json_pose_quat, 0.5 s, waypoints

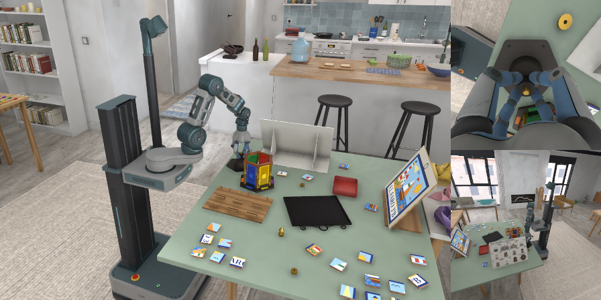R 360 386 874, -1 0 -100, 97 -23 0, 26, tips 0 -21 157, 22 0 157, 0 24 157, -23 0 157. Base. Camera 950 -1283 1801, -34 82 -45, 92 38 0
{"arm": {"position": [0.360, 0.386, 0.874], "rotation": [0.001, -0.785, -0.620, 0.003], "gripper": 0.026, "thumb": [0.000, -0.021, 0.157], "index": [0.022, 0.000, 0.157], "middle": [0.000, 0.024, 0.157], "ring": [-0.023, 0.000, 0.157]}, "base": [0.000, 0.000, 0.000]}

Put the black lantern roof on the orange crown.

{"arm": {"position": [0.375, 0.372, 0.978], "rotation": [0.002, -0.767, -0.642, 0.000], "gripper": 0.011, "thumb": [0.000, -0.001, 0.145], "index": [-0.010, 0.000, 0.136], "middle": [0.000, -0.010, 0.136], "ring": [0.011, 0.000, 0.136]}}
